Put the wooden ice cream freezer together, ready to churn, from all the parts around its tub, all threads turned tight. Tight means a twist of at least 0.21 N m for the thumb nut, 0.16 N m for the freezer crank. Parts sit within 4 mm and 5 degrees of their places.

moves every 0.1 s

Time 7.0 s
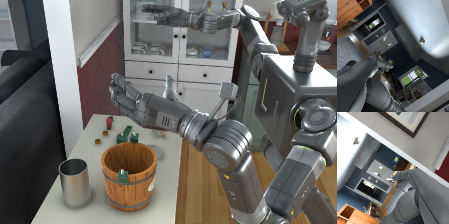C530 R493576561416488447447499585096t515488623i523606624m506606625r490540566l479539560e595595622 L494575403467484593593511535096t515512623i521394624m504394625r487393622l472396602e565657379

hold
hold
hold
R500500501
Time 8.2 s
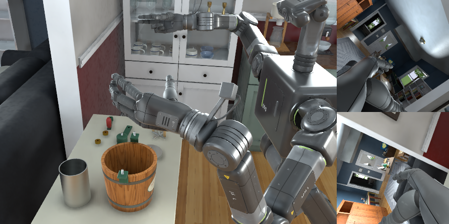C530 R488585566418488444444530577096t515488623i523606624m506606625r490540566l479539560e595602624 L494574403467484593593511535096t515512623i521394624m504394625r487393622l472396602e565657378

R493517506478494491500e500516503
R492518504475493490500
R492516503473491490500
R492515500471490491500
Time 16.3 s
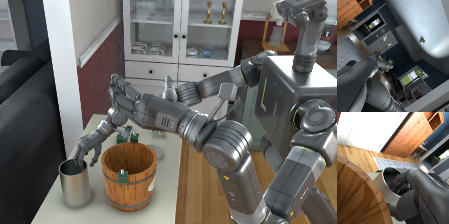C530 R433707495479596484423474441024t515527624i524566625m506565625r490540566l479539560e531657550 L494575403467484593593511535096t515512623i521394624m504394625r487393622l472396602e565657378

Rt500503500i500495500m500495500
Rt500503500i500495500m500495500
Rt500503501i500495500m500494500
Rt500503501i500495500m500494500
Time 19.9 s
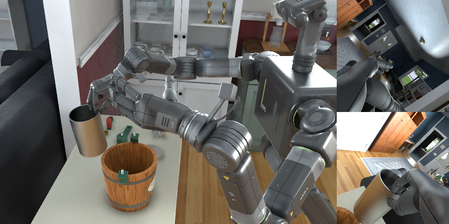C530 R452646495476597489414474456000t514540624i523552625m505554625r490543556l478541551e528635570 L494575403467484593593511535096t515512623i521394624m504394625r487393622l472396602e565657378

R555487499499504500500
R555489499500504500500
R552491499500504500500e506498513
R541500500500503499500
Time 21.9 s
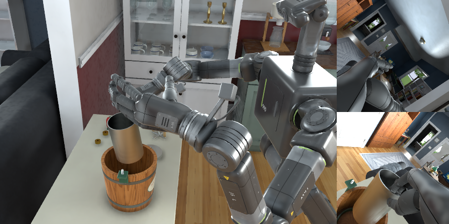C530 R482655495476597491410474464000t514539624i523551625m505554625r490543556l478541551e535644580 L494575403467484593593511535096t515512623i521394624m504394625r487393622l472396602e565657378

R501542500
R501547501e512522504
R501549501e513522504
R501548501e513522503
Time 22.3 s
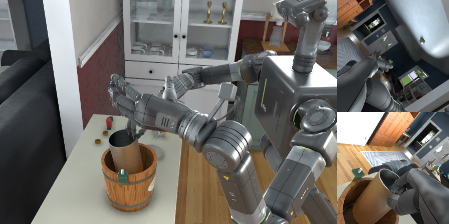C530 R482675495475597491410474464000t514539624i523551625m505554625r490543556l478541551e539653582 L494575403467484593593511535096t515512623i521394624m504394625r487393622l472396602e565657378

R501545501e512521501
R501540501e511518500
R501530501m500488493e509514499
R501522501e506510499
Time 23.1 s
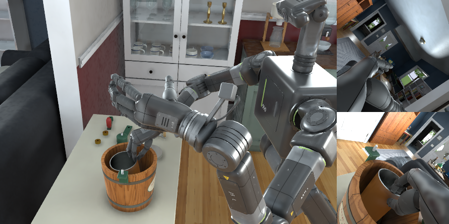C530 R482698495476597491410475464000t514539624i523551625m507553625r490543556l478541551e545663582 L494575403467484593593511535096t515512623i521394624m504394625r487393622l472396602e565657378

R503507503504500490500
R504506504505500486500
R504506504505500484500
R504506504505500483500
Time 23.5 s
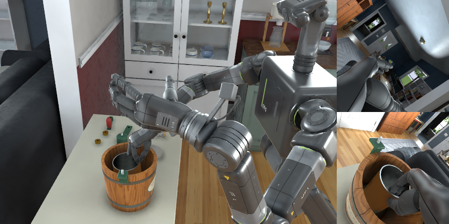C530 R483701497494600498407493463000t514539624i523550625m506552624r490543556l478541551e542660579 L494575403467484593593511535096t515512623i521394624m504394625r487393622l472396602e565657378

R504505504505500484500t504521491i498492496m499490494
R504503503505500486500
R503502503504500490500
hold
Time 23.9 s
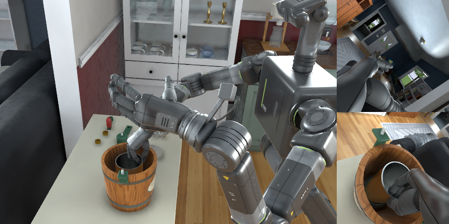C530 R485703498511599505408512463000t514538624i523550624m507551624r490543556l478541551e538657575 L494575403467484593593511535096t515512623i521394624m504394625r487393622l472396602e565657378

hold
hold
hold
R501500501t503517494i499494498m498493497
Rt501506498i500498499m499498499
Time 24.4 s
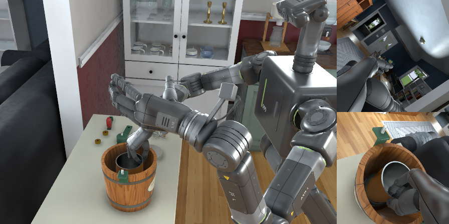C530 R485703498513599506408514463000t514538624i523550624m506552624r490543556l478541551e538657575 L494575403467484593593511535096t515512623i521394624m504394625r487393622l472396602e565657378

Rt500499500i500501500m501500500
R501500501t500499500i500501500m501501500
Rt500499500i500502500m501502500
Rt500498500i500502500m500502500
Rt500495500i500507500m500507500r500499501l500499501
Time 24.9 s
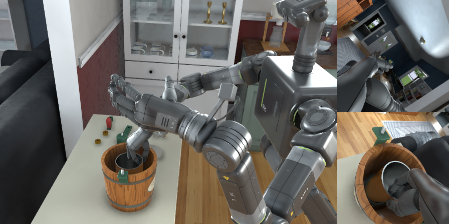C530 R485703498514599506408515463002t514536624i523553625m508554624r490543556l478541551e538657575 L494575403467484593593511535096t515512623i521394624m504394625r487393622l472396602e565657378

Rt501495500i500510500m499508500r500499502
Rt501497500i500508501m499506501r500498506l500499504
Rr500499504
Rr500499507l501499506
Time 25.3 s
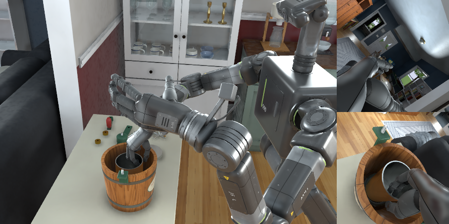C530 R485703498514599506408515463015t514531624i523562625m507562625r490541561l478540554e538657575 L494575403467484593593511535096t515512623i521394624m504394625r487393622l472396602e565657378

Rr500499505
R500498501r500499503l501499504
Rr500500501
R500498500r500500501l500500501
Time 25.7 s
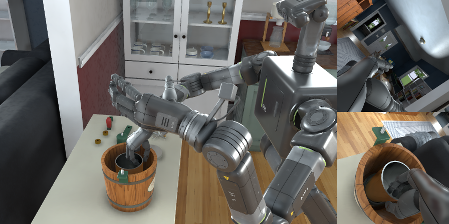C530 R485703498514599506408515463016t515531624i523563625m507562625r490540565l479539559e538657575 L494575403467484593593511535096t515512623i521394624m504394625r487393622l472396602e565657378

hold
R500497500
R500486501
R501473501500502500500e494487501
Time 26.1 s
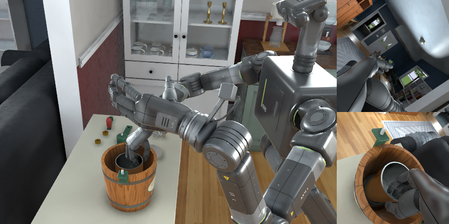C530 R485701498514599506408515463016t515531624i523563625m507562625r490540566l479539560e537656575 L494575403467484593593511535096t515512623i521394624m504394625r487393622l472396602e565657378

R501458502500509501500e491482500
R501450503499517501500e489480497
R499451510499522502500
R497459520500523502500
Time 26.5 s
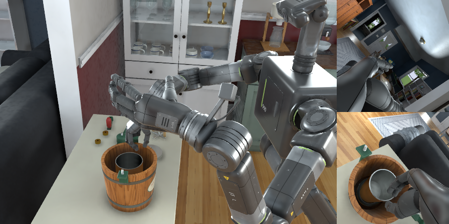C530 R485683499513599502402513482016t515531624i523563625m507562625r490540566l479539560e534649574 L494575403467484593593511535096t515512623i521394624m504394625r487393622l472396602e565657378

R492470535500524502500
R488479546500524501500
R486485552500524501500
R486487554500524502500
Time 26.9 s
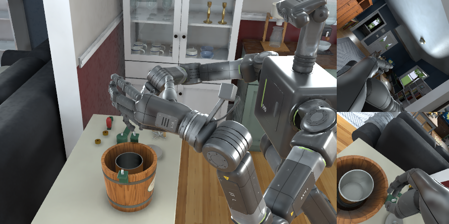C530 R480674515510599498402511516016t515531624i523563625m507562625r490540566l479539560e535645580 L494575403467484593593511535096t515512623i521394624m504394625r487393622l472396602e565657378

R486487555501524502500e508490519
R485487554501524502500e507489516
R485487553501524502500e505489513
R486487552501524502500
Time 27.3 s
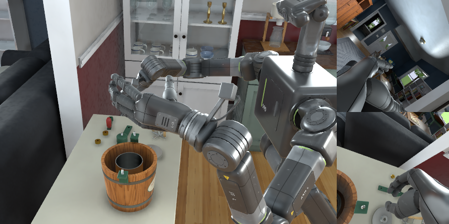C530 R472669537507600495413508548016t515531624i523563625m507562625r490540566l479539560e538641587 L494575403467484593593511535096t515512623i521394624m504394625r487393622l472396602e565657378

R488487552502524502500
R491487551502524501500
R497487550502524501500
R504486547502524502500
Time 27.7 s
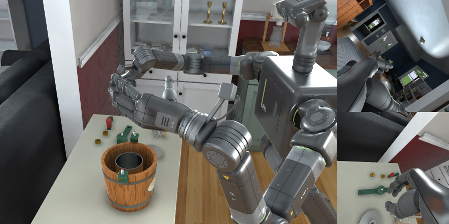C530 R468664557503600496434505575016t515531624i523563625m507562625r490540566l479539560e540638591 L494575403467484593593511535096t515512623i521394624m504394625r487393622l472396602e565657378

R514487545502524502500e510487516
R521488543502524501500e513479521
R529487541502524501500e518466527
R535488539502524500500e522458528
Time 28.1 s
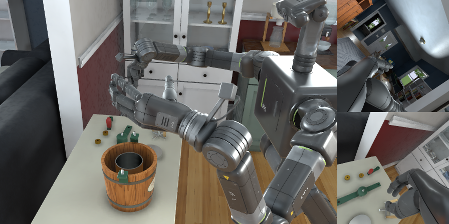C530 R474659575500600498462502593016t515531624i523563625m507562625r490540566l479539560e545630600 L494575403467484593593511535096t515512623i521394624m504394625r487393622l472396602e565657378

R539487538502524500500e525453526
R540489537502524500500e528455523 Le500500500
R540492535501525500500e528462518
R537498533501525499500e524469513
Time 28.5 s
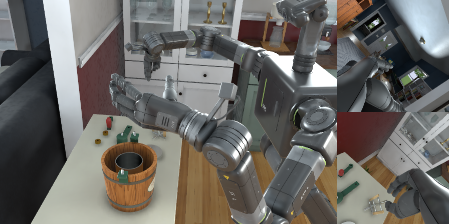C530 R489655591498600500496500600016t515531624i523563625m507562625r490540566l479539560e556613610 L494575403467484593593511535096t515512623i521394624m504394625r487393622l472396602e565657378

R531506528502524499500e517479508
R525515522502524499500e508488503
R518525516502524499500e499498499
R513533512502524498500e494505497
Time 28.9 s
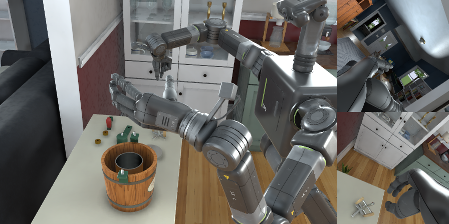C530 R500661601500600503530497595016t515531624i523563625m507562625r490540566l479539560e561607612 L494575403467484593593511535096t515512623i521394624m504394625r487393622l472396602e565657378

R507542506502524498500e486512493
R503548502502523499500e482514490
R501543500501519499500
R501533500501515499500
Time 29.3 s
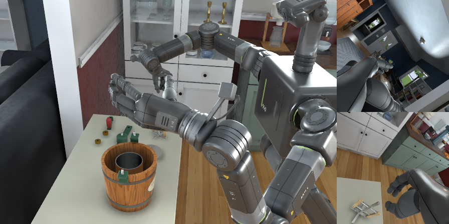C530 R501679603503600505558494581016t515531624i523563625m507562625r490540566l479539560e554612608 L494575403467484593593511535096t515512623i521394624m504394625r487393622l472396602e565657378

R501517500501509500500
hold
R501499499
hold
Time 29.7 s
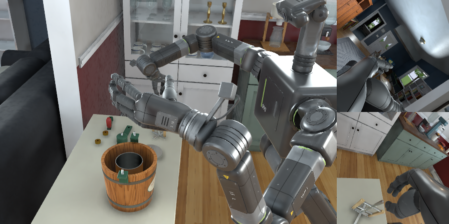C530 R501684603504600506565493576016t515531624i523563625m507562625r490540566l479539560e552614607 L494575403467484593593511535096t515512623i521394624m504394625r487393622l472396602e565657378

hold
hold
hold
R501499499
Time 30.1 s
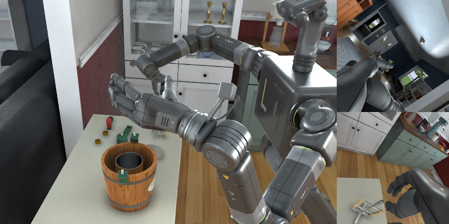C530 R501684603504600505564493576016t515531624i523563625m507562625r490540566l479539560e552614607 L494575403467484593593511535096t515512623i521394624m504394625r487393622l472396602e565657378

hold
hold
hold
R500509500500499499500t500495500i500505500m500505500
R500521501
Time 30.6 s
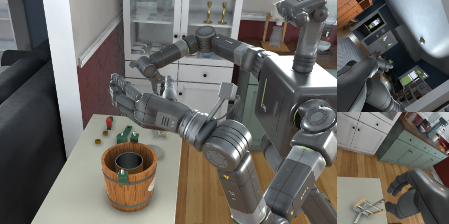C530 R501687603504600505564493577021t514529624i523565625m507565625r490540566l479539560e552615607 L494575403467484593593511535096t515512623i521394624m504394625r487393622l472396602e565657378

R500535501
R500544500
R501545500
R501539500e492516492
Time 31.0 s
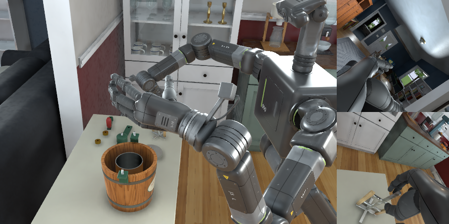C530 R501704603505600506564493577025t514526624i523567625m507567625r490540566l479539560e548622604 L494575403467484593593511535096t515512623i521394624m504394625r487393622l472396602e565657378

R501528500e493511493
R501518499e496506495
R501509499
hold
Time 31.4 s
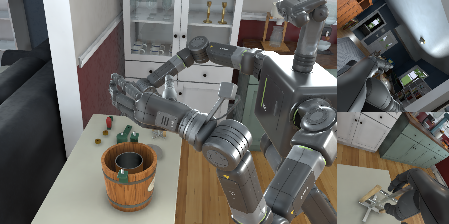C530 R501711603505600506564493577026t514526624i523567626m507567625r490540566l479539560e546626601 L494575403467484593593511535096t515512623i521394624m504394625r487393622l472396602e565657378

R501499500
hold
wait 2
Rt501503500i500497500m500498500
R501499500t501505500i500495500m500496500
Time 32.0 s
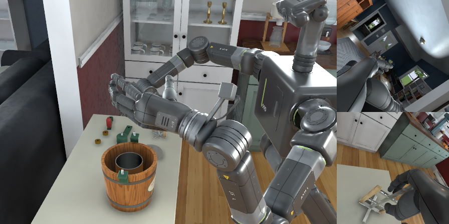C530 R501711603505600505564493577023t515528624i523566626m507566625r490540566l479539560e546626601 L494575403467484593593511535096t515512623i521394624m504394625r487393622l472396602e565657378

Ri500495500m500496500
Rt500504500i500494500m500496500
Rt500504500i500494500m500496500
Rt500504500i500494500m500495500
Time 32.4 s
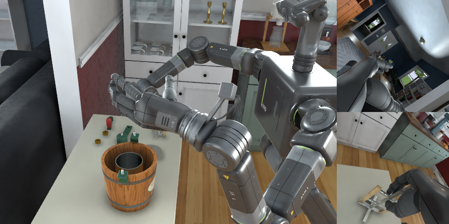C530 R501711603505600505564493577011t515533624i523558626m507561625r490540566l479539560e546626602 L494575403467484593593511535096t515512623i521394624m504394625r487393622l472396602e565657378

Rt500504500i500494500m500495500
Rt500504500i500494500m500495500
Rt500504500i500499499m500495500
Rt500499500m500497500
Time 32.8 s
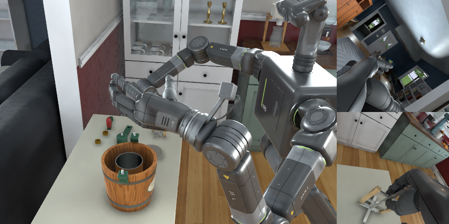C530 R501711603505600506564493577005t515535625i524555626m507556626r490540566l479539560e546626602 L494575403467484593593511535096t515512623i521394624m504394625r487393622l472396602e565657378

Rt501509497i499493498m499497498r500500499l500500499
Rt502518493i498488497m499493496r500500497l501500497
Rt502525489i497485495m499490494
Rt502524490r500500497l501501497
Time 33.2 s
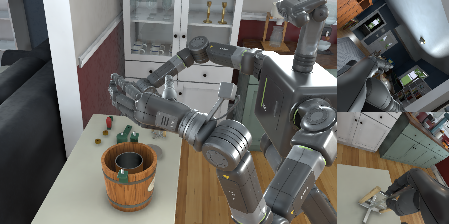C530 R501711603505600506564493577002t515537624i524553626m507555625r490540563l479539557e546626601 L494575403467484593593511535096t515512623i521394624m504394625r487393622l472396602e565657378

Rt503524490r500500497
Rr500500497l500500498
Rm499490495r500500497l500500498
hold
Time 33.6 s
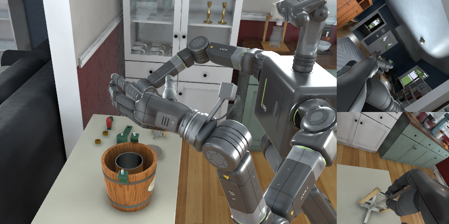C530 R501711603505600506564493577002t515537624i524553626m507555625r490540560l479540554e546626601 L494575403467484593593511535096t515512623i521394624m504394625r487393622l472396602e565657378

R501492500r500501497l500501498
R501480500
R498466498499496500500
R493456495500490500500r499501498l500501498
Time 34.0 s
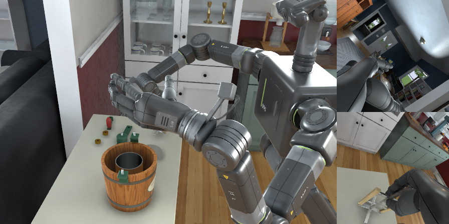C530 R500702602504600505561493579002t515537624i524553626m507555625r490541557l479541552e548623603 L494575403467484593593511535096t515512623i521394624m504394625r487393622l472396602e565657378

R482455488500485500500
R470463481500483500500e485482486
R460471475500482500500
R456474473500482500500
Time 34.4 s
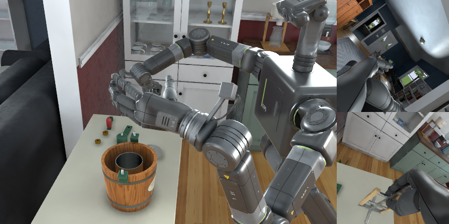C530 R487688594503600506540493591002t515537624i524553626m507555625r490542556l478541551e544616599 L494575403467484593593511535096t515512623i521394624m504394625r487393622l472396602e565657378

R457474472500482500500
R458472472500482501500
R463471470500482501500
R467471467500481501500e484487474
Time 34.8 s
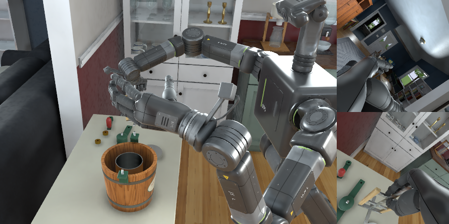C530 R471677582502600506515494599002t515537624i524553626m507555625r490542556l478541551e536612588 L494575403467484593593511535096t515512623i521394624m504394625r487393622l472396602e565657378

R474470463500480501500e489483478
R482468459500480500500e491482480
R491467456500481500500t505524490m499489494r500502500e495483485
R498467453500481501500e498481488
